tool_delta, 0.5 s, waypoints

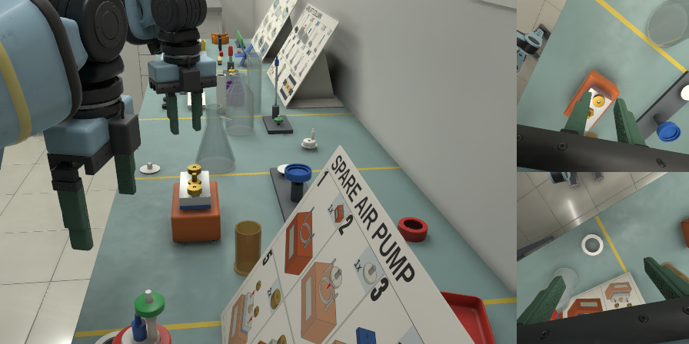R -171 287 468, 0 100 0, 15 0 99, 110. L -131 321 826, 0 100 0, 88 0 48, 32. Base. Camera 494, 1 45 89, 100 -2 0

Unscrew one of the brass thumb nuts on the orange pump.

R500500500 L483497507499500611500
